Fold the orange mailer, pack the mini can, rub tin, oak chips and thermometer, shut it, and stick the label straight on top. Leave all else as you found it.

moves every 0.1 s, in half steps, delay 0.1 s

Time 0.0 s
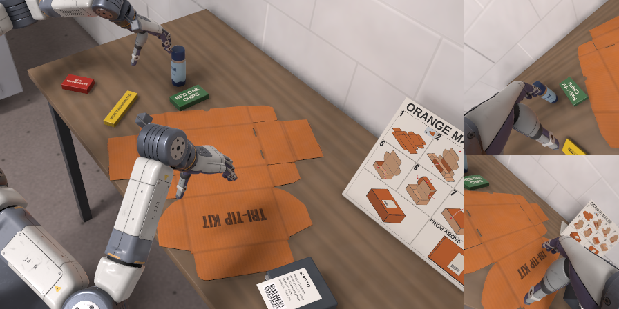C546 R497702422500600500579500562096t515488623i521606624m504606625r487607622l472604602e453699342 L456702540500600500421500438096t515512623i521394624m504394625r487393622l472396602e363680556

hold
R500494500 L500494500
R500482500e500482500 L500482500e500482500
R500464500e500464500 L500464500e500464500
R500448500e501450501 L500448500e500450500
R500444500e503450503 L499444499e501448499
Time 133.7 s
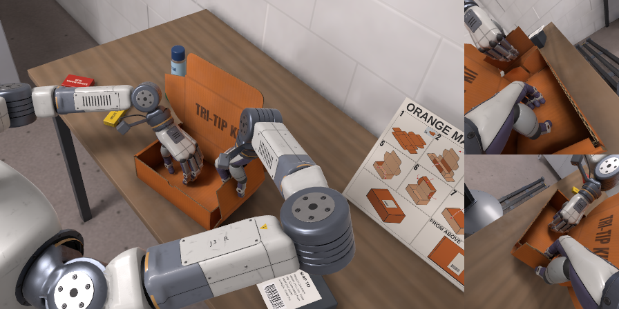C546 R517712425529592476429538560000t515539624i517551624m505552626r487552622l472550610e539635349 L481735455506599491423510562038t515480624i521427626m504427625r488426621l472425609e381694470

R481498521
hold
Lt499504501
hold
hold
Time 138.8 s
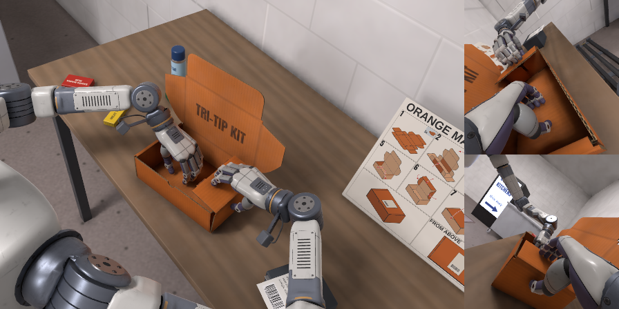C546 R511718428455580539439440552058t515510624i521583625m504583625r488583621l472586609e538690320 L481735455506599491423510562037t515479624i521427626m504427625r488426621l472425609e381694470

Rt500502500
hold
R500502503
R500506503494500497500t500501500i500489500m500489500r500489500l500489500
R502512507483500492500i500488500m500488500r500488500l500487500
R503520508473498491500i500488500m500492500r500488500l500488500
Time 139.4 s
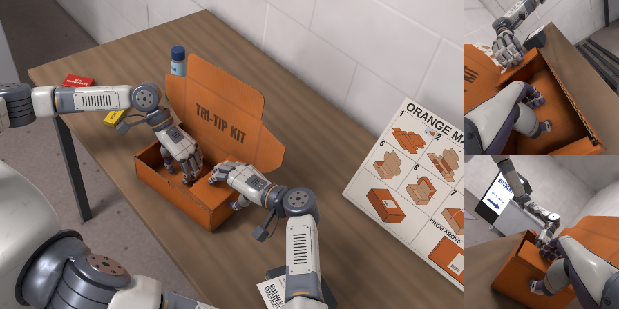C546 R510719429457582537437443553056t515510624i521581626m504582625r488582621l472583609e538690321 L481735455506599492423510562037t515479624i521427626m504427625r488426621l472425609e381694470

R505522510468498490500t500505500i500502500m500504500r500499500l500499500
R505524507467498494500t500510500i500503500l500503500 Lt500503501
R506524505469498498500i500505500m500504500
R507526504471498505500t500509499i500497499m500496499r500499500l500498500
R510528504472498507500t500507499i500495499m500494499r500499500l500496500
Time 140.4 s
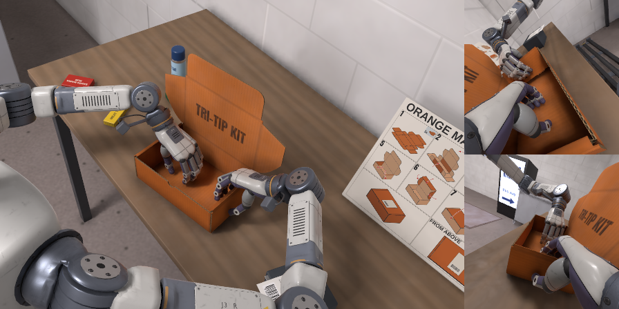C546 R512730428454589495435470570032t515524624i521570625m504573625r488574621l473572609e539689337 L481735455506599492423510562037t515479624i521427626m504427625r488426621l472425609e381694470

R496534496488494486500t500507499i500495500m500496500
R496540499482492484500t500507499i499494499m500495500
R494544500478490483500t500506499r500499500
R494546500478490485500m500496500
R494544500478490488500t499503500 Lt502504500
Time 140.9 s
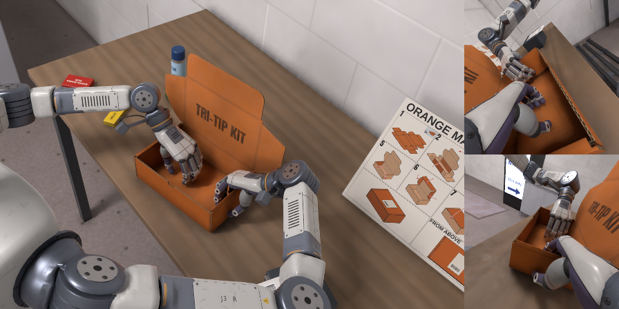C546 R512733428466593486429484568023t516529623i521565625m504568625r488573621l472571609e539687341 L481735455507599492423510563037t514479625i521427626m504427625r488426621l472425609e381694470

R496540499479492494500t499501500i500499500m500499500
R497536497t499500500
Rt499499500i501501501m500501500 Lt503504501
Rt499500500m499500500 Lt503504501
R498532496488498508500t499500500
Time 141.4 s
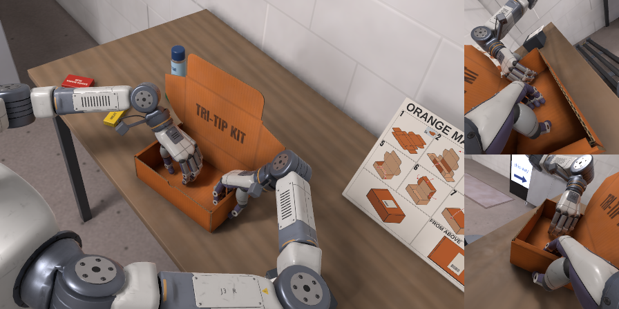C546 R512735428476595480425495566023t516527624i521564625m504566625r488572621l472571609e539685345 L481735455507599492423510563038t514479624i521427626m504427625r488426621l472425609e381694470

Rm500499500 Lt503504501
Rt499500500
Lt503505501
Lt504505501
hold
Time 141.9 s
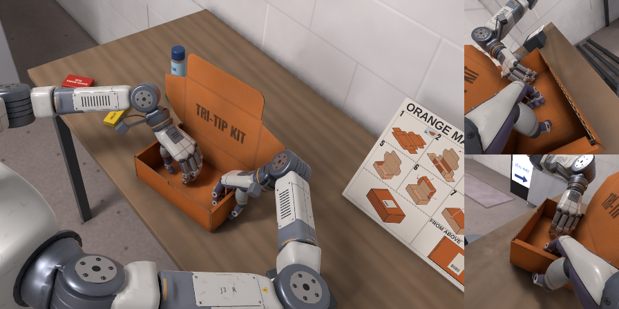C546 R512735428476595479424496565024t515526624i521565625m504566625r488572621l472571609e539686345 L481735455507599492423510563037t514479624i521427626m504427625r488426621l472425609e381694470

Rr500501501
Rt500501500
R501524493492502509500t501513497i499494498m500497499r500499500
R504518493495504514500t503528490i499486495m500493497r500497500l500499500
R505510491499506518500t503531488i499484494m500492497
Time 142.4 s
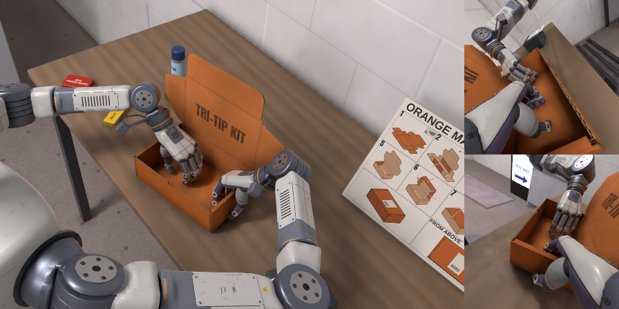C546 R512735428476595479425495566023t515527624i521564625m504565625r488572621l472572609e539686345 L481735455507599492423511563037t515479624i521427626m504427625r488426621l472425609e381694470

R505502491504508522500t504531488i500485495m500493498r500496499l501498500
R505494491508512527500t504533486r500496499l501498500
R507486493510514528500t505535485
R508484497510514525500t506539483i499487495m500495499l501498500 Lt503507501
R507486498507512522500t507539482i499486495r500498500 Lt503507501
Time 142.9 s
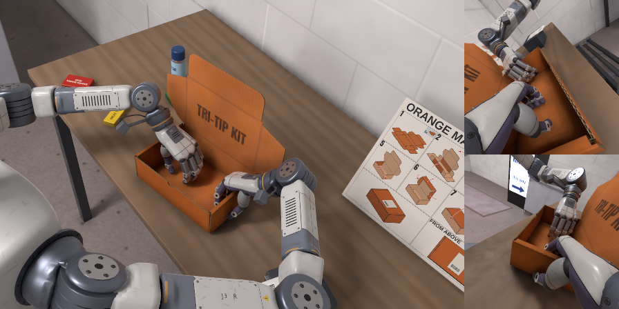C546 R512734427466593485427484566014t514529624i522557623m504558623r488567620l472569609e539688340 L481735456507599491423511563036t516478624i521427626m504427625r488426621l472425609e381694470

Rt507539482i498485494m500494499r500498500l501498500
R506492503502510513500t507541480i498484493m501494498r500498500l501498500 Lt502506501
Rt507539480i498484493m501494499r500498500l501498500
R502494507t507539479i500484493m501494498r500498500l500497500
Rt508541478i502484493r500498500
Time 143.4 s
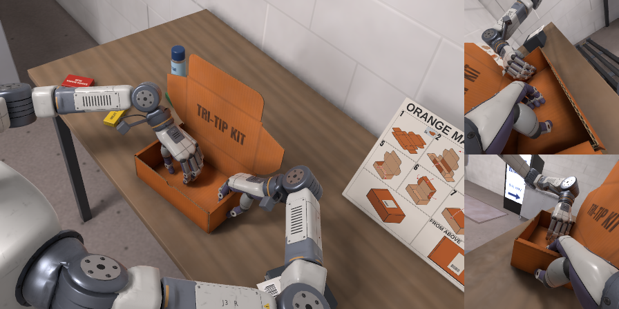C546 R512732426460591489430477568004t514534624i518553623m504554623r488564620l472567609e539689338 L481735455506599492423510563038t516480624i521427626m504427625r488426621l472425609e381694470

Rt508542477i503484493m500494497r500498500
R503504506t508543475i503484492r500497500l500498500
R502516507l500497500
R502520507r500497500 Lt502504501
Rt508542476r500497500
Rt507542476l500497500
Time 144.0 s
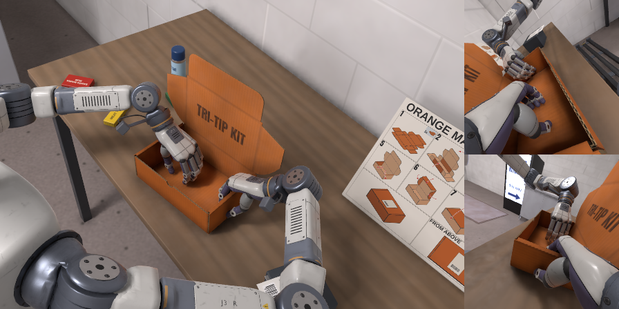C546 R512732426460591490430477567004t515534624i519552623m504553623r488560620l471564609e539689338 L481735455507599492423510563038t514480624i521427626m504427625r488426621l472425609e381694470

Ri501482491m500494497r500497499l501497499
Rt506542477l501497499 Lt503504500
R502522507t505538480i501484492m500495497r500498500
R500534506t504533485i500488494m501497498r500500501l501499500
R502544504t503529488i501490496m501498499r500501501e494514497 Lt504504501
R503550506t503526490i502492497m500499500r500500501l501500500
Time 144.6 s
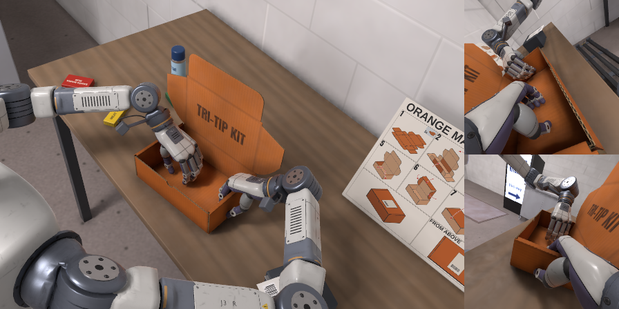C546 R512733426460591491430476567004t515534624i518552623m504553623r488556620l472561609e539689338 L481735455507599492423510563038t514480624i521427626m504427625r488426621l472425609e381694470

R502552504t502523491i501493497m500499500
R500552503t500521492i499493497m500499500 Lt505503501
Rt500520493m500499500r500499500 L503518506
Rt499519494i499494498l499500500 Lt504502501
Ri500494498
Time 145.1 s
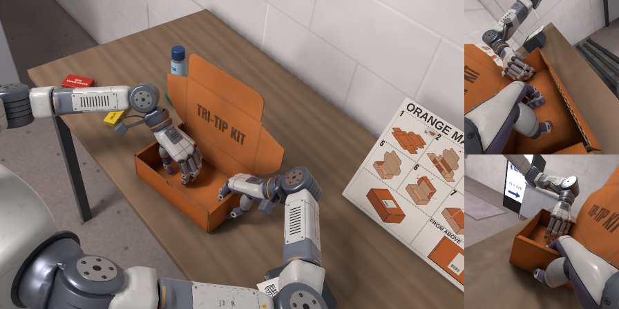C546 R513734427462592493429476566004t518534623i520553624m504554624r488556621l473562609e539689338 L481735455507599492423511563039t516481624i521427626m504427625r488426621l472425609e381694470

Rt499518494m500500499r500499500 Lt503501501
Lt502500500
Rt498517495i500495498l501500500 Lt501500500
R499550501t498515496i500496499m500500501
R499554501t498513497i500497499m500501501 Lt500499500
R499556501t498512497i500498499 Lt499499500
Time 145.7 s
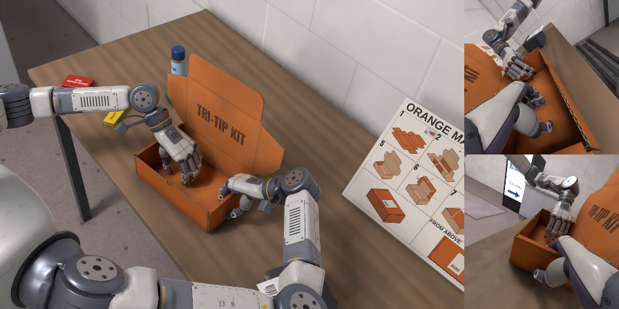C546 R513734427463593494429476567006t519533624i521553624m504554624r488555621l473563609e539689338 L480735455507599492423510563039t517481625i521427626m504427625r488426621l472425609e381694470

Rl500501500
Rt497512497 Lt499499500
Ri500499500
Rt497512497m500501500 Lt499498500
Rl501501500 Lt498498500
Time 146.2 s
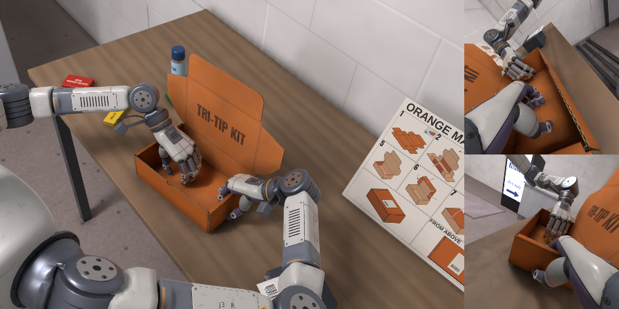C546 R512734427463593496430475567007t519532624i521553624m504555624r488555621l472564609e539689337 L480735455507599492423510563039t516481624i521427626m504427625r488426621l472425609e381694470

Rt497512497
Rt498508498
R494554495485510516500t499502500i499500500l500499500 Lt498497500
R490554491485512519500t500499500i500502500m500501500r500502500l500501500
R491554489484510518500t500498500i500504500m500503500r500504500l500503500
R494550489t500496499i501510500m500509500r500510500l501505500 Lt497497500
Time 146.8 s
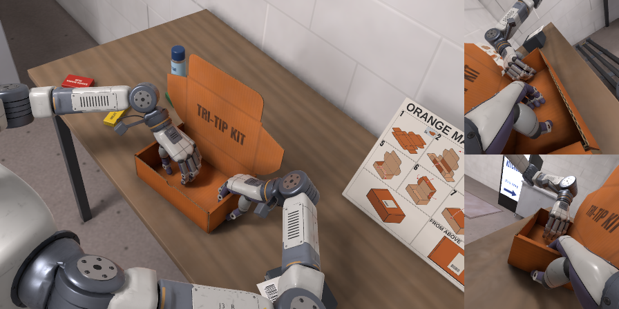C546 R512734428463593498432474569012t519528625i521553624m504556624r488555621l471564609e539689336 L480735455506599492423510562038t517480624i521427626m504427625r488426621l472425609e381694470

R497534489t498497499i500511501m500510501r500510500l501508500 Lt496498500
R497518489t497497499i500510501r500509501l502509500
R497504489i500506501m500504501l504508500 Lt495498500
R498490490t498502500l505506500
R498480493495504512500r500501500 Lt494498500
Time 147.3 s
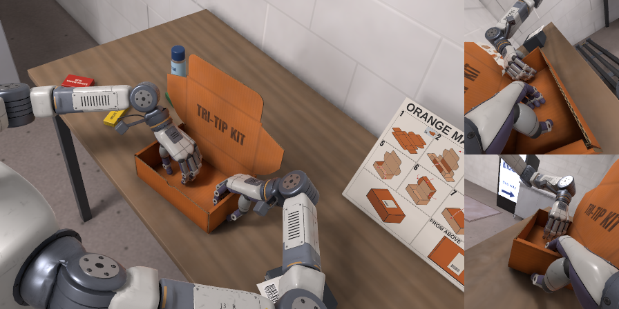C546 R511733427460592495434475571029t516523624i521566625m504567625r488567622l470574609e539689335 L480735455506599491422510562037t517479624i521427626m504427625r488426621l472425609e381694470

R500476497499504510500m500501500l503501500 Lt495500500
R501482501i500501500l500497500 Lt496501500
Rl501494500
Rl498494500 Lt498503501
hold
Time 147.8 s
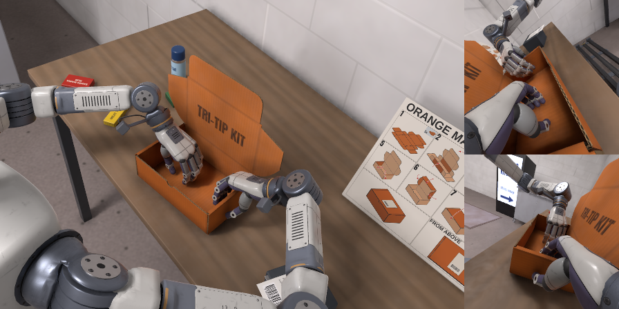C546 R511729426455589494436473572027t515525624i521568625m504568625r488568622l474575609e539688334 L481735455506599491423510562034t513476624i521427626m504427625r488426621l472425609e381694470

Lt500504501
R501502501t500497500i500503500m500503500r499504500l500503500 Lt500505501
R500484500503502497500t500495500i500505500m500505500r499506500l500505500 L500496503499504499500t501506501
R498456496509502490500e510472477 L499466504499508499500
R497428494515502478500e514456467 L500430506499510499500t501506501
